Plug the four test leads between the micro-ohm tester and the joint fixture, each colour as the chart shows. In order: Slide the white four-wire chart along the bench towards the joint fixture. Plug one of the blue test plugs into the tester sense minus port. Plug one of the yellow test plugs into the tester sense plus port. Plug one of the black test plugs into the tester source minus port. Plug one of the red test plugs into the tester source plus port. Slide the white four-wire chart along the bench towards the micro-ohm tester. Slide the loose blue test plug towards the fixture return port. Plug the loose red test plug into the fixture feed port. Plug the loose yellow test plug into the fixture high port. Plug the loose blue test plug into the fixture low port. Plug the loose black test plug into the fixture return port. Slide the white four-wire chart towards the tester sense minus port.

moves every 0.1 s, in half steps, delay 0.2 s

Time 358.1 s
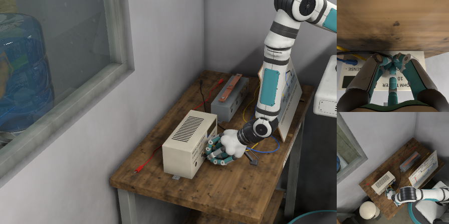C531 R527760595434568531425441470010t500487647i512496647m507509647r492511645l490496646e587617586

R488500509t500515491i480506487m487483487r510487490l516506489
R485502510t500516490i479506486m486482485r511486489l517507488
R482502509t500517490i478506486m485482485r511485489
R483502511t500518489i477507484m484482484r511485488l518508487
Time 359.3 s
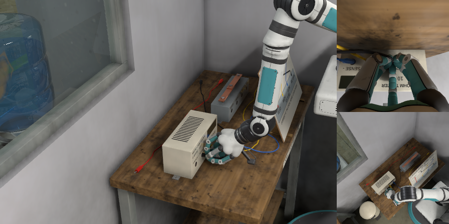C531 R525759596434569531425441470007t500486647i512497647m508506646r493508644l492494645e587617587

R478502515t500525483i468510475m479476475r515480481l525512479
R476504516t500526482i467510473m478475474r516479480l526513477
hold
R477506513t500528481i466511472m477474472r517478479l528513476
Rt500528480i465511470m477474471r517477477l528513474
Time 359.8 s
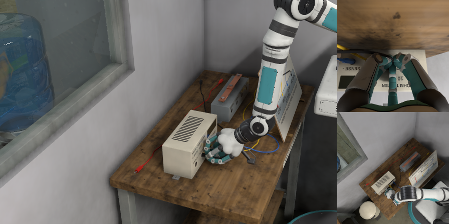C531 R525759596434569530425441470007t500486647i512496647m508505646r494508643l492494644e586617588

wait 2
R485502510
R493498505
R499500503
R503500503i466510471r517478478l528513475
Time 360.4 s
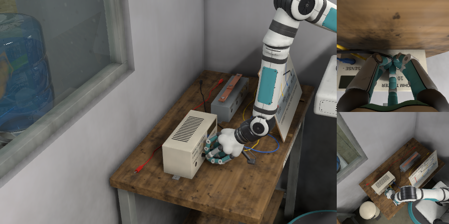C531 R525759596434568531425441470006t500487647i512497647m508506646r494508643l492494644e587617587

R505502502t500518487i476507481m484482481r511486486l519510484
R507502502t500499496i498500494m498501495r499502498l498502497
R507500502t500486500i514494500m508515500r490514503l483497502
R509498501t500484500i517493501m510517501r489516504l480495503
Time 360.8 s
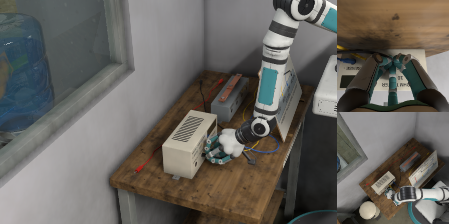C531 R526759596433568531425440470007t500487647i512498646m507507646r493508643l491495644e587617586

R508494499t500483501i518492502m511516502l481495503
R504492499t500489500i508497501m505508501r496506502l492498501
R504492500t500493500m502502500
R504492500i499501500l501500500
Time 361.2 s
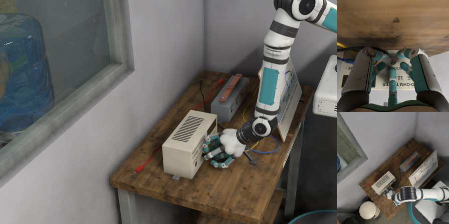C531 R527759596434568531425441470042t500470646i528491646m517523646r483523646l472491646e587616586

R504486500t500499501m500499501
R506480500500498500500t500501501
R508470499499494503500t500503500
R506462500496490506500t500505500
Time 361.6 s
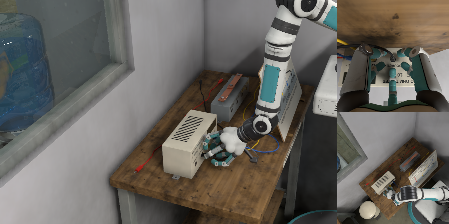C531 R527756595434568531425441470046t500466647i528491646m518524647r483524647l472491646e589614587

R501450502492486507500
R496438501489482511500
R491424504484480515500
R483416505483478517500
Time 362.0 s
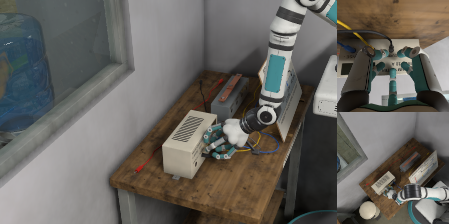C531 R527747595429566522430437466043t500470647i528491646m517523647r483524647l472491646e593608590

R470418505481478518500
R457426504479476519500
R439440503481476518500
R423452500481474518500
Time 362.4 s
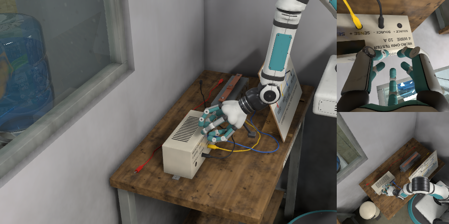C531 R522730595419558501445424465043t500471647i528491646m517523647r483524647l472491646e600597601

R409466499483472517500
R404476501486470514500
R401480500488468513500
R401482500491468514500
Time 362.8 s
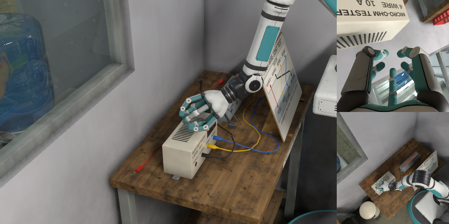C531 R504720594414546478462414466043t500471647i528491646m517523647r483524647l472491646e598597612

R406482500494466513500
R409484499500466511500
R416492500504466509500
R425502499506466509500
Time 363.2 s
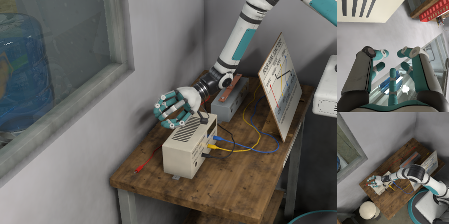C531 R480716594420536453481409463043t500471647i528491646m517523647r483524647l472491646e586608622

R436516501509466505500
R446528500512468504500
R459538499515470500500
R470548499518470497500
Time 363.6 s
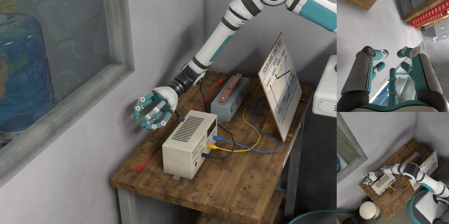C531 R466719594431537438493411455043t500471647i528491646m517523647r483524647l472491646e579618626

R477558502519472495500
R484564502519474495500
R488566503522476496500
R492564501524478495500
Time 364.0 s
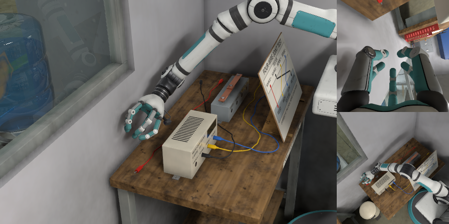C531 R460731593447547430502418443043t500471647i528491646m517523647r483524647l472491646e572633628

R493556498524482495500
R496548500520484496500
R497540499518486497500
R498532501514490499500
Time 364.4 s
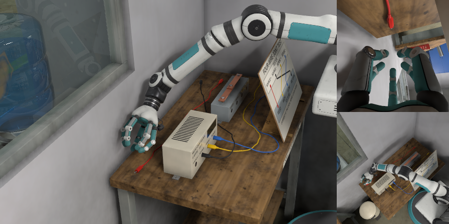C531 R458745593460561432509428431043t500471647i528491646m517523647r483524647l472491646e567648628

R500520500511494500500
R502514499508496499500
hold
R504500500
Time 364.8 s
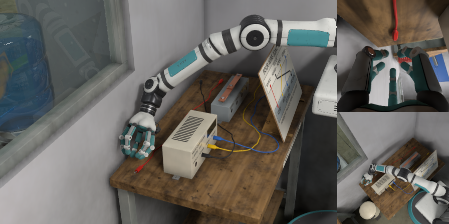C531 R457752593466568435513435425043t500471647i528491646m517523647r483524647l472491646e566656627

hold
hold
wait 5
R506510500500504500500
R511524496500506500500
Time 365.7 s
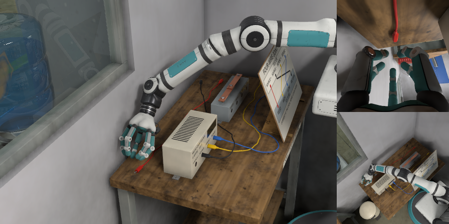C531 R457753593467569436513436424043t500471647i528491646m517523647r483524647l472491646e566657626

R513536495500506500500
R511540496500506500500
R507532497
R504520500
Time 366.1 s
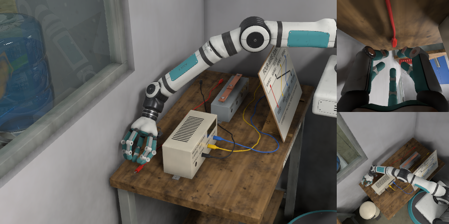C531 R458758592465569437511436424043t500471647i528491646m517523647r483524647l472491646e566658626

R505512502
R505506502t500502500m498498500r501498500l501501501
R505504502t500504501i496501501m496495500r503495500l504502501
R505506502t500507501i493502501m494493500r505493500l508503500
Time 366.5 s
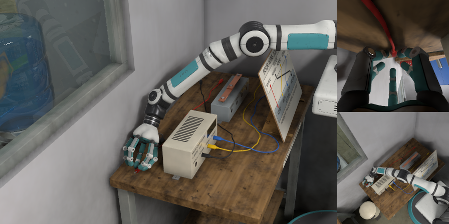C531 R459764592464569438510436424041t500472646i528491646m517523647r483524647l472491646e565661626

R505504502t500508500i490503500m493491499r507491499l510503499
R506504504t500509500i489503499m493491499r507491499l511503499
R506502504t500505500i487503499m496495499l511503499
R507502502t500505500i492500499m497496500r503496500l505502500
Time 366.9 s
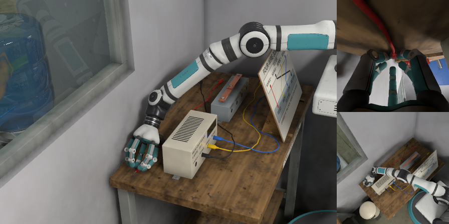C531 R459765593464569438510436424026t500480647i523494647m512517647r487517647l479493647e565662626

R507502502t500505500i490499498m498497500r503496500l505502500
R505502502t500505497i488499494m497495497r503496497l505502497
R505504502t500513493i475502487m490486490r510486490l517505490
R505504502t500519488i466504479m485479482r515479482l525508482
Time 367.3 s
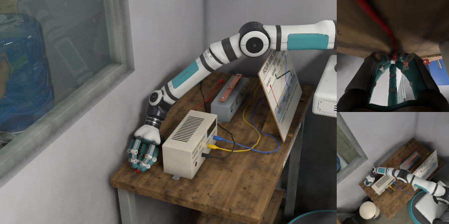C531 R460766593464569438510436424012t500485647i521499649m508511647r492511647l487496647e565662626

R505502502l523508483
R505502502t500518489m486481484
Rm487482485l520508485
Rt500517490i472501483r512483486l519508486
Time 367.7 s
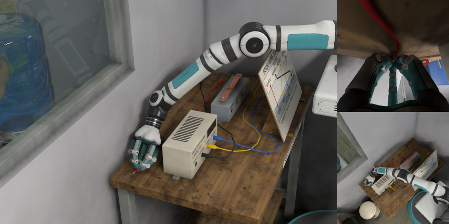C531 R460766594464569438510436424004t500488646i516503646m505507644r495507644l493497644e565662626

Rt500516490i473501483m488483486r512484486l518507486
Ri474500484m489484487r511485487l517507487
R505496502t500514491i475500485m490485488r511486488l516506488
R504492500t500513492i476499486m490486489r510486489l515506489
R503482501i477499487m491487490r510487490l514506490
R503472501
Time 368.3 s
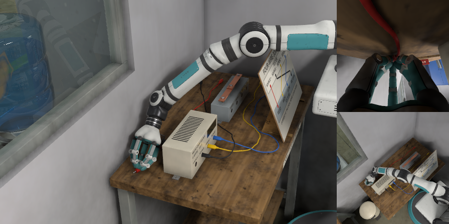C531 R461766594464569438510436424004t500488646i516503647m505507644r495507644l493497644e565662626

R503462501t500510494i481499489m493491493r508490492l511505492
R503460501t500508496i484498492m495493495r506492495l509504495
R502458499
R503462501t500505497i488497495m498497498r504496497l505503497
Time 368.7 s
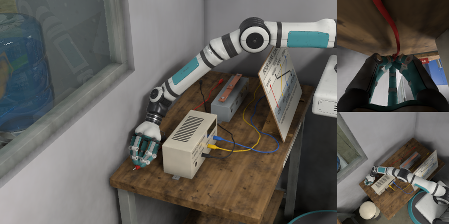C531 R461761594464569438509436424003t500489646i515502647m505506644r494507645l492497645e566657626

R503470501t500505497r504496497l505503497
R503480501i489497495m498498498l504502497
R504490500r504496497
Ri489497495
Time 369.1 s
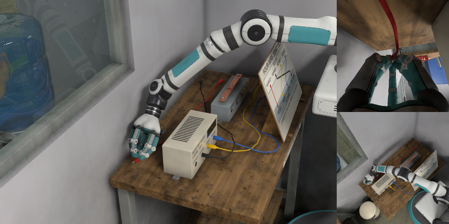C531 R460754594464569438509436424005t500487647i516501647m505506644r493508646l491496646e567651626

hold
Ri488498495m498497498l505503497
R503494501t500507496i486498493m497496497r506494495l507503495
R504482500t500510495i483499491m495493495r508491493l511504493
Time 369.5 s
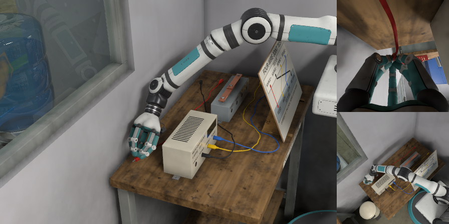C531 R461753594464569438509436424005t500487647i516501647m505506644r493508646l491496645e567650626

R509466501499502503500i482500491m494493495l511505493
R513450501500502504500t500510495
R519438499500500504500
R527426498500500504500t500511493i479500488m493491492r509488490l513505491
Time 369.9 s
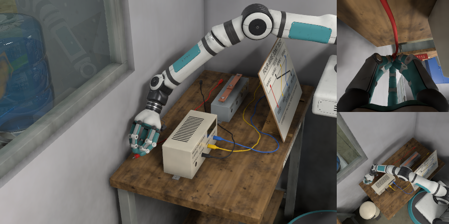C531 R461748594462569438510436424004t500488646i516501647m504505644r494508645l492497645e567646626

R540422497500500504500t500513492i477501486m491489491r511486489l516506489
R558428494t500515490i474502483m490486488r513484486l518507486
R574444491l518507487
R586468488496502495500t500517489i472503481m489485486r514482484l520508485
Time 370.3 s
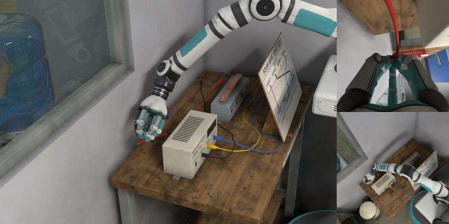C531 R470731593460567438512436424003t500488646i515501647m504505643r494507645l493496644e575625626

R594488487491508493500t500519488i469504479m487483484r515480482l522509483
R590500488487516494500t500520486i468504477m487482482r516479480l523509481
R581504488483522496500m487482483
R571504489483526496500t500518489i472503481m489484486r514482484l519508485
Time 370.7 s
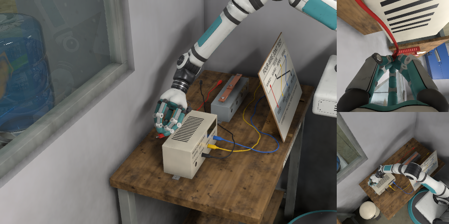C531 R486727590458566437506433426002t500488646i515502647m504505643r494507645l494497644e582613625

R564504488486530497500t500514491i477501485m492488490r512486488l515507489
R561502487489530500500
R559502486494530500500
R555502487498532501500
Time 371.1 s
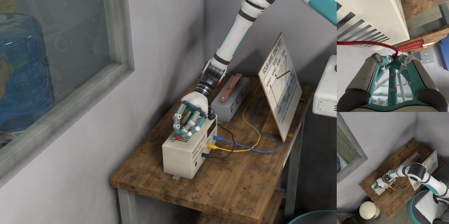C531 R502728587445559441488425435003t500488646i515502647m504505643r494507645l494497644e590604622

R552502486500530500500
R551502487504528500500
R547502488509528501500
R541506488511528500500
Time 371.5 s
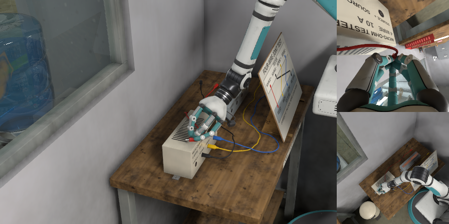C531 R512729584434559453476424439003t500488646i515502647m504505643r494507645l494497644e594600617

R536508488513526499500t500517490i474502483m490486488r513483485l518507486
R532510489514524499500t500518488i471503480m488484486r515481483l520508484
R527510492514524499500t500517490i474502483m490486488r513483485l518507486
R523514493514524499500t500515491i476502485m491488490r512485487l516507488
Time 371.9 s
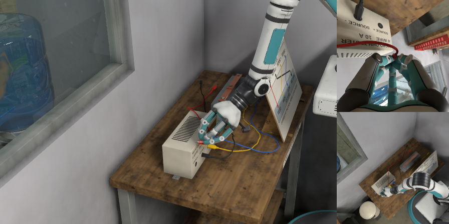C531 R521731582426563475462431438002t500488646i515502647m503505643r494507645l494496644e600596606

R519518495516524496500i475502484m491487489
R515520494515526494500i476501485m492488490r512486488l515507489
R511524496515526494500t500517490i474502483m490486488r513484486l518508487
R507528497514528492500t500519488i471503480m488484486r515481483l520508484
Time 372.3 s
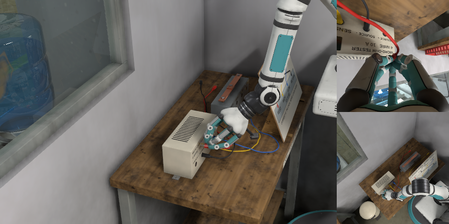C531 R524735581425566493451438438002t500488646i515502647m503505643r493507645l494496644e601597599

R501528497512530491500t500515491i476501485m491489490r512486488l515507489
R497528497507530491500t500517489i474502483m490486488r513484485l518507486
R496526500505528491500t500515491i476502485m491488490r512485487l516507488
R496522500502524493500i476501485r512486488l515507489
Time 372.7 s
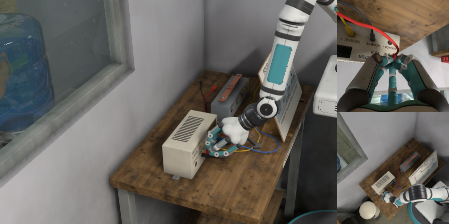C531 R525742580431571516434448446002t500488646i515502647m503505643r493507645l494496644e599602588

R496518500500518494500
R496512501500514494500
R498506501499510496500
R501502502499506498500
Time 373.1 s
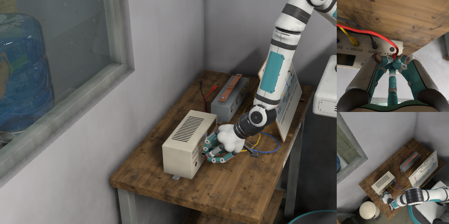C531 R524747580437574526425452456003t500488646i515501647m503505643r493507645l494497644e597606585

hold
hold
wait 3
R501498502
hold
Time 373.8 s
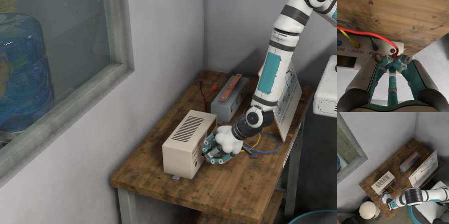C531 R523747580440575528422453459003t500488646i515502647m503505643r493507645l494497644e596607584

hold
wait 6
R500510504502498499500
R496524506505494496500
R491532506506490493500
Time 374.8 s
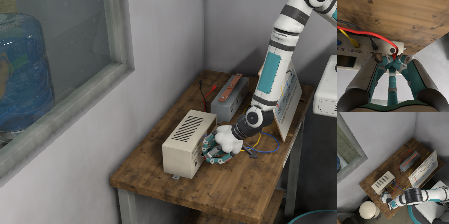C531 R523747580440575528422453459003t500488646i515502647m503505643r493507645l494497644e596607584

R489534504505490491500
R490528506504492494500
R492518507
R498506505499498498500
